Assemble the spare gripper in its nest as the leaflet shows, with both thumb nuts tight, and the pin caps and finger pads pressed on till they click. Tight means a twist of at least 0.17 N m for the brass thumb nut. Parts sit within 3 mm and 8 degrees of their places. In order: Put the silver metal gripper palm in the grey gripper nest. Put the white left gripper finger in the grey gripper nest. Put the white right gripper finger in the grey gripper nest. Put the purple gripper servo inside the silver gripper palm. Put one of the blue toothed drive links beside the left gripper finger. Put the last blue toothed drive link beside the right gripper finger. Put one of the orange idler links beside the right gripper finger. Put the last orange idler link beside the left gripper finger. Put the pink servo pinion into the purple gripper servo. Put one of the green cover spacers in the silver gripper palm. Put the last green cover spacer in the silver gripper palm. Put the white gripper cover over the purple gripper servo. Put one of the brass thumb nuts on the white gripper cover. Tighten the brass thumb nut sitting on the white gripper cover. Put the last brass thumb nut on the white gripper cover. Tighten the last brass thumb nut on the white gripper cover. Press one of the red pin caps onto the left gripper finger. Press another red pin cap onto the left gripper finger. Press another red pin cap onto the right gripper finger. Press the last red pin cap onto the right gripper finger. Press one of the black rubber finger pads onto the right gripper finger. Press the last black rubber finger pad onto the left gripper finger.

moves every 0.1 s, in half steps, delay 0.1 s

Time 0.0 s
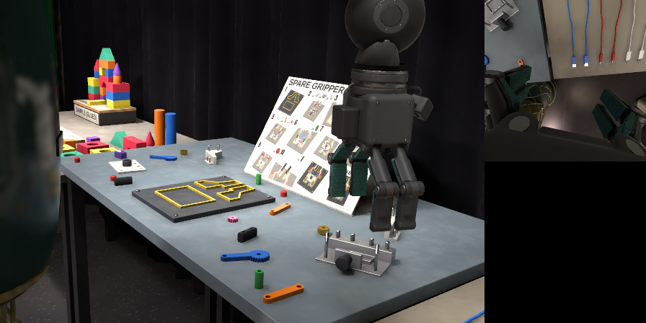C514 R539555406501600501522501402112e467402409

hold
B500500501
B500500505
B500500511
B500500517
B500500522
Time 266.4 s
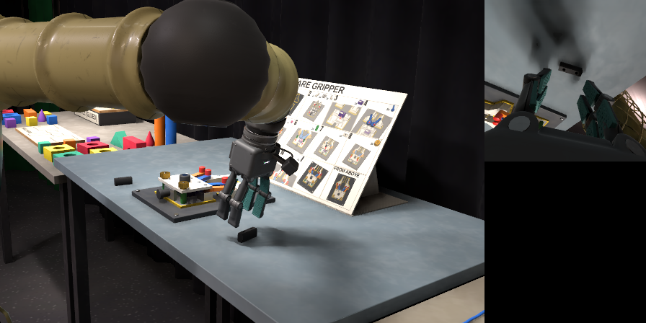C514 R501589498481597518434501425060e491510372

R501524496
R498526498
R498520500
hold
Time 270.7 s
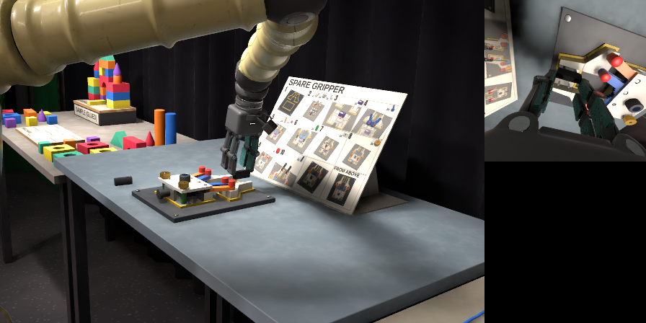C514 R499583568486597521417501444041e515487443

hold
hold
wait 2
R500502500500502500500
R498506502
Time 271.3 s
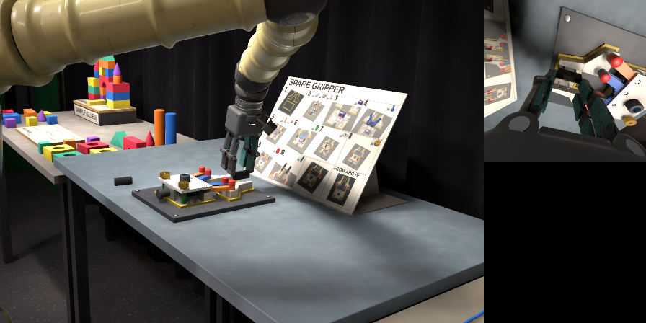C514 R499583568486597521417501444041e515487443

R498510502
R498510500
R500510500
R500510500
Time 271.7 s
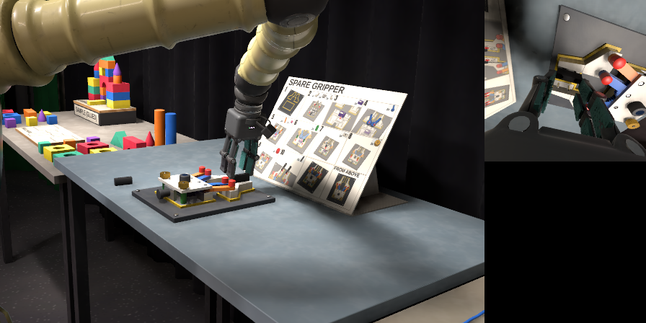C514 R499586568486597522416500445042e515488444

R500510500
R500510500
R498510502
R498510502e502510498
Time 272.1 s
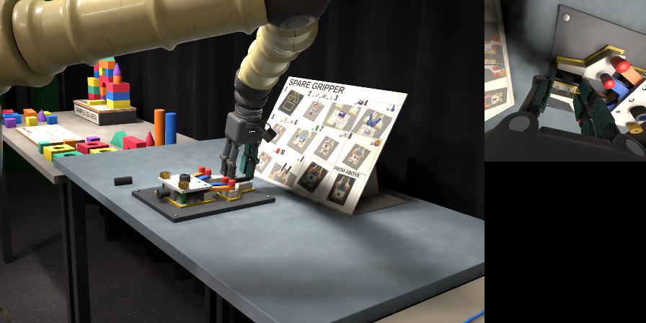C514 R499588568486597522416500445043e515488444

R500510500
R500510500
R500510500
R498514500
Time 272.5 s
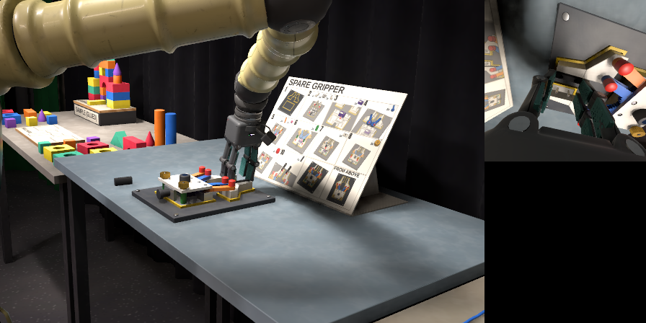C514 R499589568487597521416501445043e515490445

R500516500
hold
hold
R500508500
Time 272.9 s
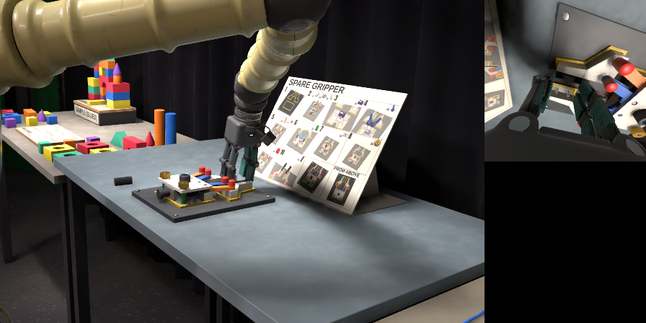C514 R499590568486597521416500445043e515490445

R500504500502500500510
R500502500500500500505
R498502500500500500500
hold
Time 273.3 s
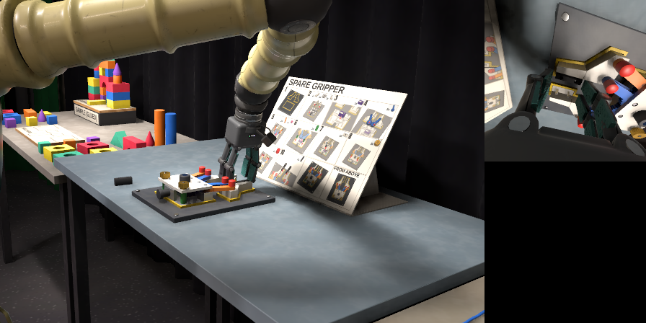C514 R499590568486597521416500445050e515490445

R498496500
R500484500
R500466502500498500500e497490491
R491436503500490500500e494480487
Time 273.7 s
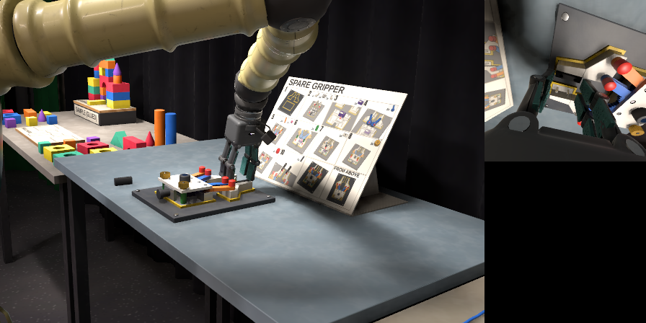C514 R499588568486597522416500445048e515489444

R479418502500476500500e493476493
R460430507500456500500e497484508
R445456510500438500503e500492524
R441480510498430500500e503504537
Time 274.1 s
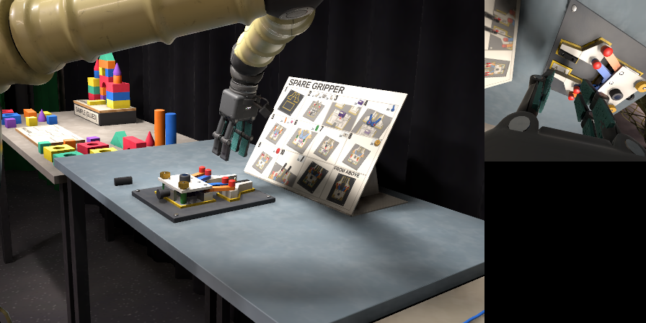C514 R493573569482597518432501426049e514485443

R439492509498428500500e504506543
R439498509500428500500e504508547
R439500509500430500500e501506551
R439500509500430502500e500506555
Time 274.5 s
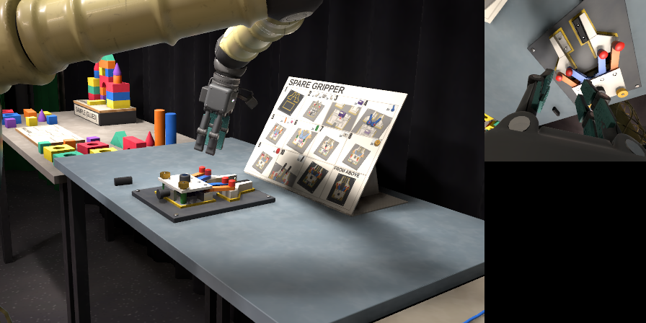C514 R480571571476597506480501402051e515486452

R441500510498430502503e500506557
R441500510498430500500e499508561
R442500508500430500500e495504560
R442500508500430500500e493500562
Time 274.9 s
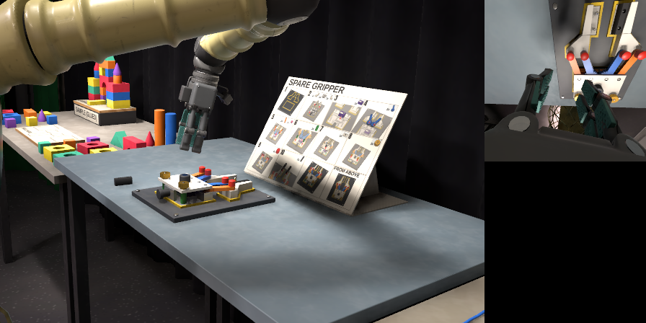C514 R468571572476597494526500404054e515487464

R442500508500430500500e490500565
R441500510500428500500e488500567
R441500510498430500500e485498569
R441500510498430500503e486500565
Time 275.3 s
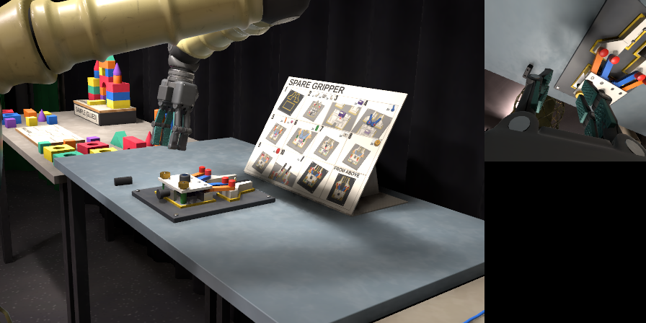C514 R454572574484597481577500436054e513487477

R443498510500430500500e485502562
R443500510500430500500e480500565
R441500510500430500500e478496563
R441506510500430500500e476500565
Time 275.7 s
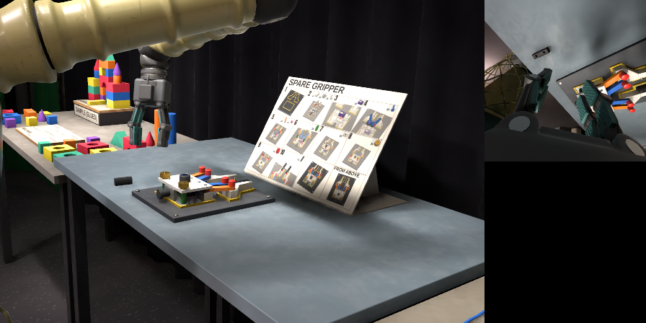C514 R442571576497597475599500485057e509487492

R444514508498432500500e476506565
R448532509498436500500e478518563
R454550508500444500503
R471560505500466500500
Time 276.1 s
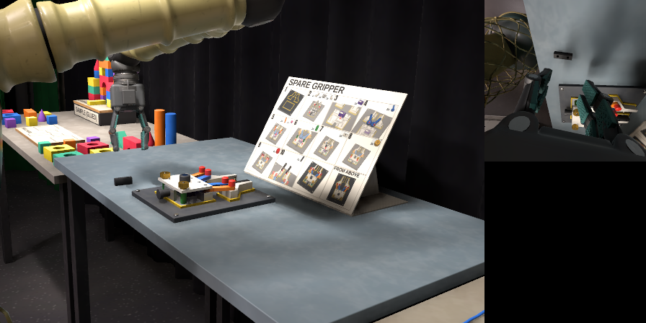C514 R430577578509597476594499534057e504488506

R487558502502486500500e496534522
R498542502502496502500
R500526498
R498510500
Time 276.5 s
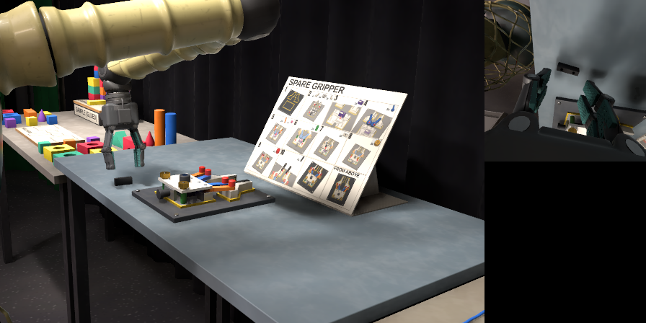C514 R427588579511597477589500545060e502495512

R498504500
hold
hold
hold
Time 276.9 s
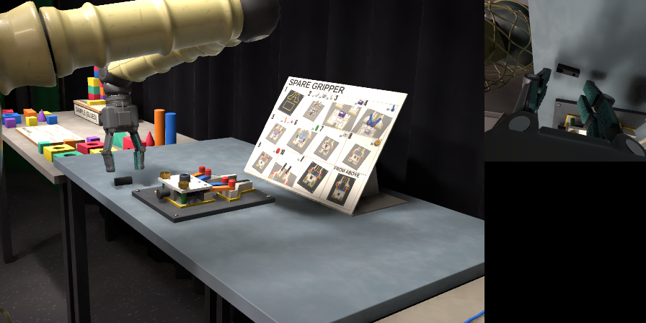C514 R427589579511597477590500544060e502495512

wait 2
R498512498
R498524498498500498500
R498526498e498518510
R498520500
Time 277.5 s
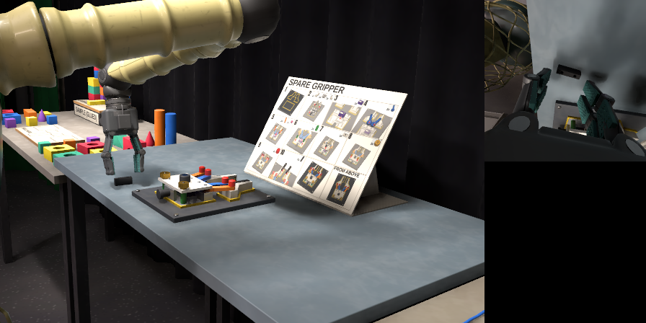C514 R427591578512597477590500544060e502496513

R500512500
R500504500
hold
R500500500500500500489
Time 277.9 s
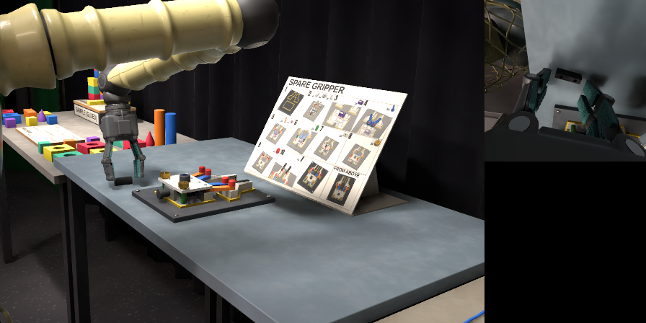C514 R427594578512596477590499544060e502498514

hold
hold
hold
R498498500500500500460
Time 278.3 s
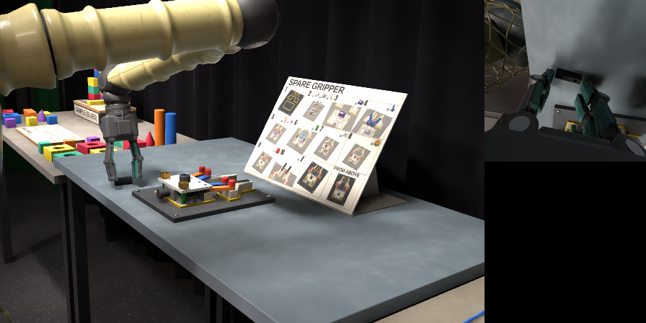C514 R427594578512596477590499544049e502498514

R498498500500500500460
R500500500500500500490
R500500500500500500490
R500500500500500500490
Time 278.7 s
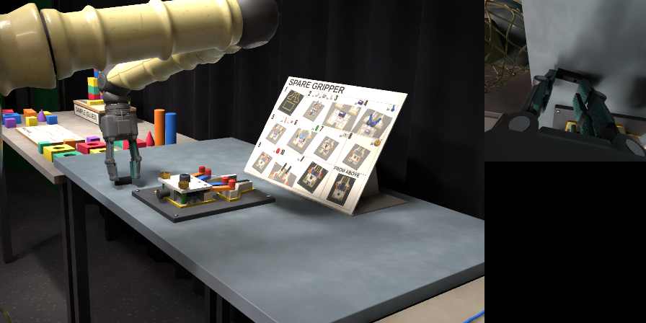C514 R427594578512596477590499544042e502498514

R500500500500500500490
hold
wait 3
R500484500
R500464500e499480494
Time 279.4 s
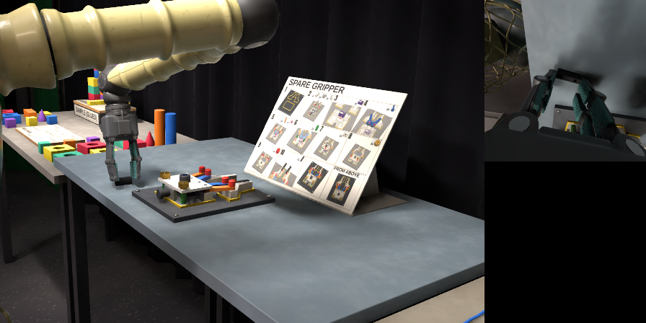C514 R427594578512596477590500544041e502498514

R500436500e501464486
R504414501e500452480
R529406497500498500500e508448459
R558414494e515456442
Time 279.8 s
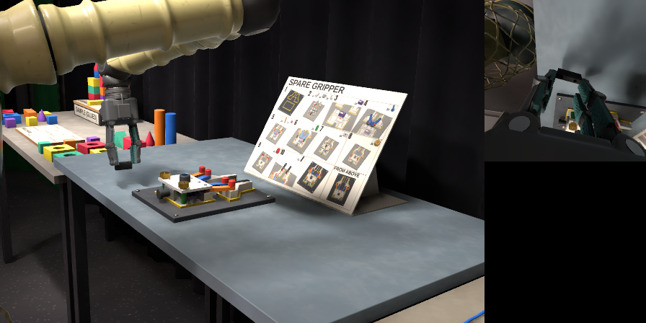C514 R428581578512597477590499545041e502491510

R589446490498496500500e525476427
R610480488498494500500e528496424
R620498487498494500500e528506424
R622500490500494498500e526508425
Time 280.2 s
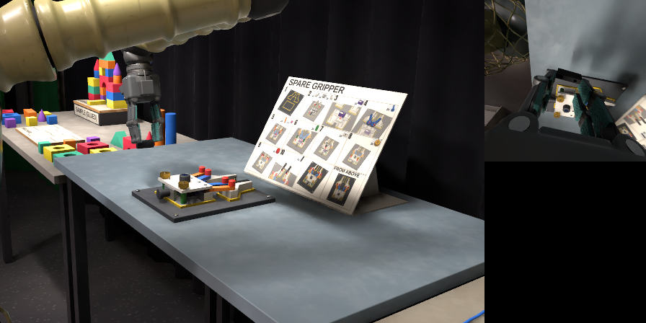C514 R445569576512597477588500547041e507485495

R618500487500492498500e520508433
R618500487500492498500e518510434
R620500487500492498500e515510438
R618506489500494498500e514514446
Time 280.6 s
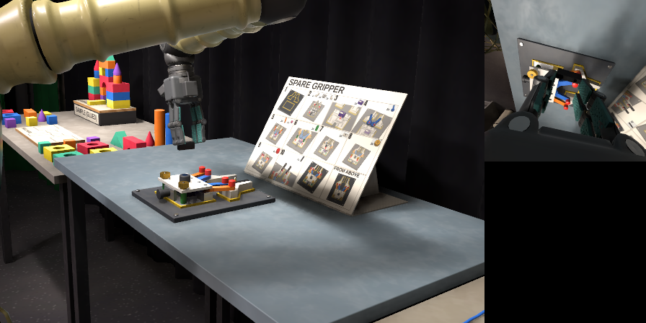C514 R471569574513597478586500552041e512487480

R603524490500494498500
R583544491
R552556495500496498500e508532487
R523556498
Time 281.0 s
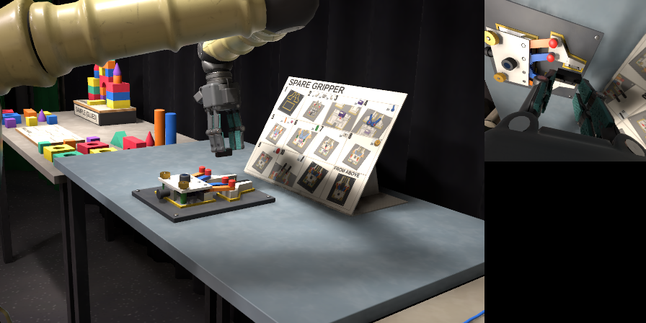C514 R494573571514597478583500555041e515491470

R506544499
R500524500
R498510502
hold
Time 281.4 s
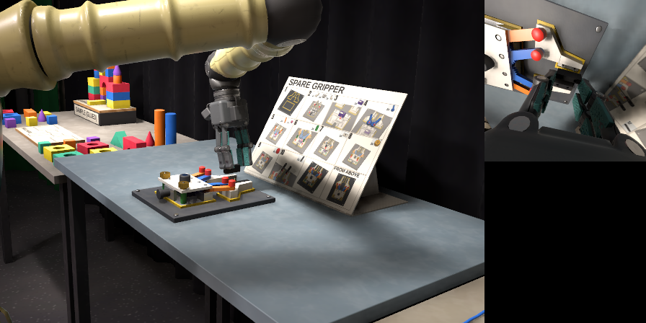C514 R497582571515597479583499556041e516495470

hold
hold
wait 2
R500502500
hold
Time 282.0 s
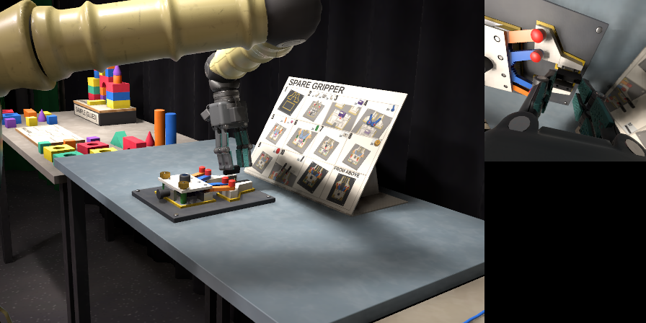C514 R497583571515597479583499556041e516496471

hold
hold
R498500500
R498506500498502502500
R498510500
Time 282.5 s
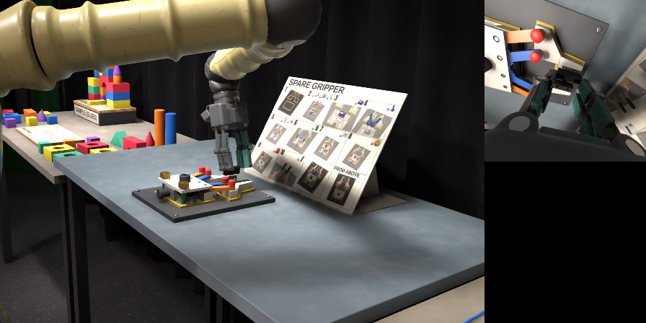C514 R497583571515597479583499556041e516496471

R498512500
R498510500
R500510500
R500510500e502512498
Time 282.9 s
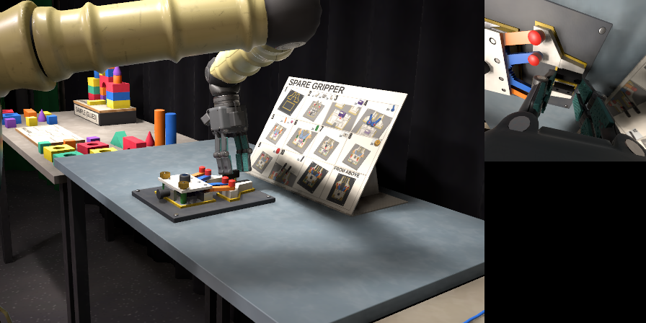C514 R497586571514596478583500555042e516497472

R500512500
R500510500
R498510500
R498510500
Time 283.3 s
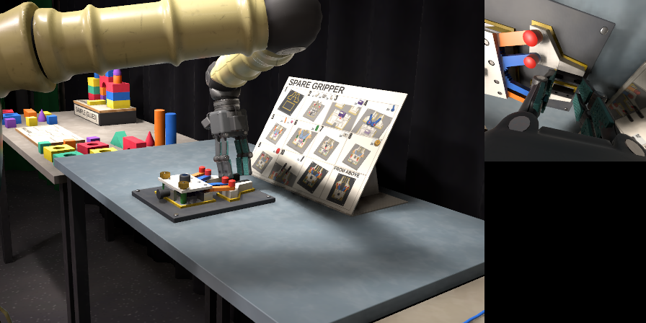C514 R497588571514596478583501555043e516499472

R500510500
R500510500
R500514500
R500516500
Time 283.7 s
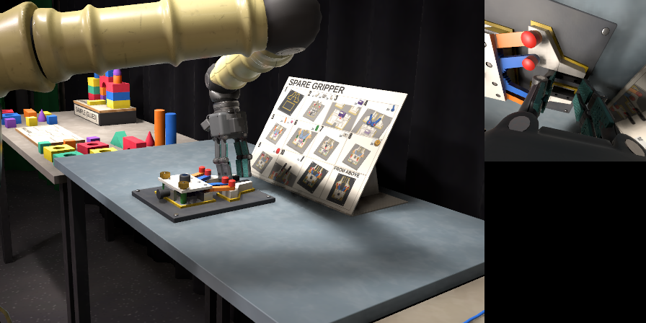C514 R497590571514597478583500555043e516499472

R500516500
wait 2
R500508500
R500502500500500500510
R500500500500500500505
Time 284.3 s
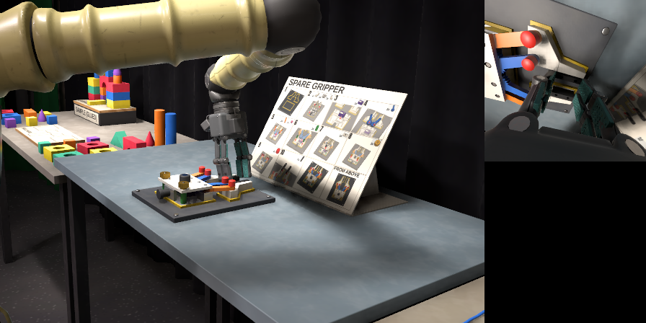C514 R497590571515597478583500555043e516499472

hold
hold
R498496502
R500482502e501500496
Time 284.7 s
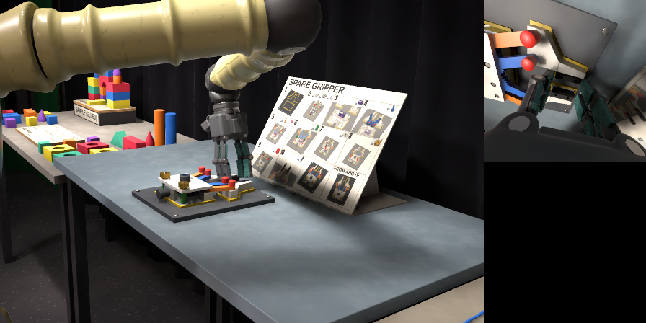C514 R497590571515597478583500555048e516499472

R498462500500500500503
R492434490502500502500
R480408478506500503510e498462457
R461404458511500506500e499464427
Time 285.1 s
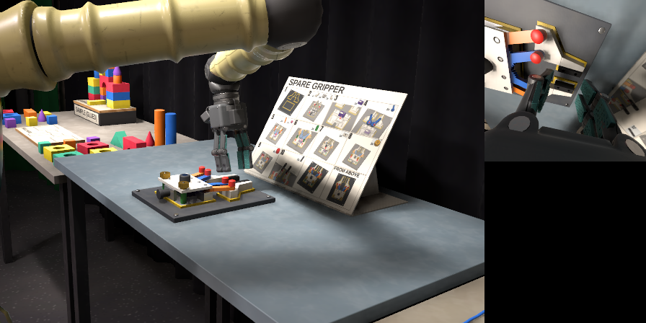C514 R496582570514597479583500555051e516495469

R444414439514500511511e499472406
R438424430518502513500e497482396
R437434432518502515507e495490395
R446446441514500513500e493496413
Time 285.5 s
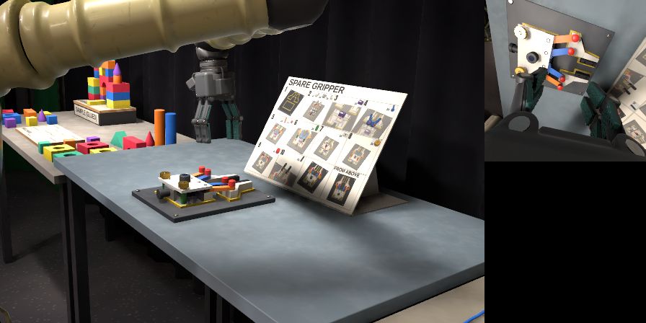C514 R487565560509599488583499556072e515489450

R457460456510500510500e494502434
R471474470507500507500
R481484482503500505500
R491492492
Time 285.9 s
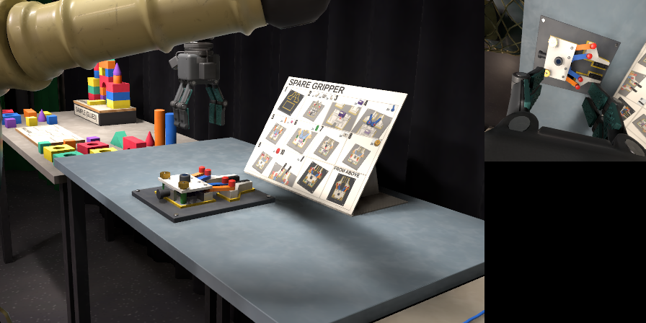C514 R476553548501600499583499555078e514488435

R496498497500500502500
hold
hold
hold
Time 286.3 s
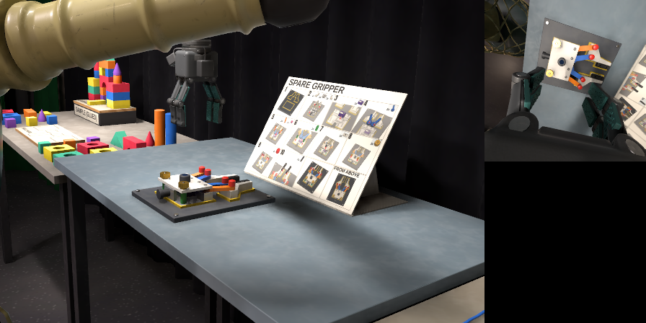C514 R475552547500600500583500555078e514488433

hold
hold
hold
hold
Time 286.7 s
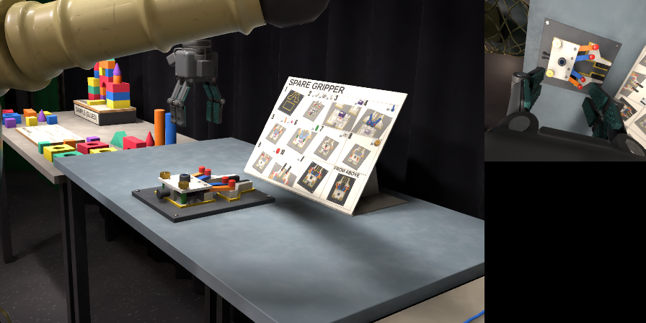C514 R475552547500600500583500555078e514488433

hold
hold
hold
hold
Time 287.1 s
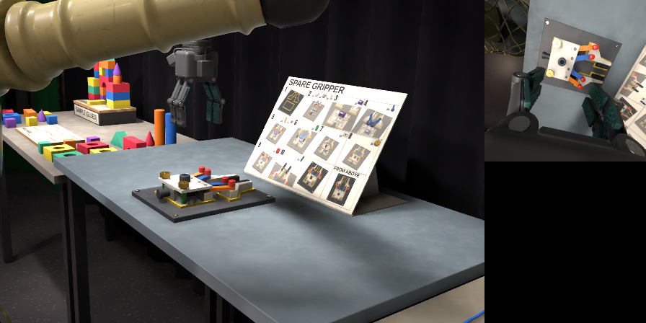C514 R475552547500600500583500555078e514488433

done
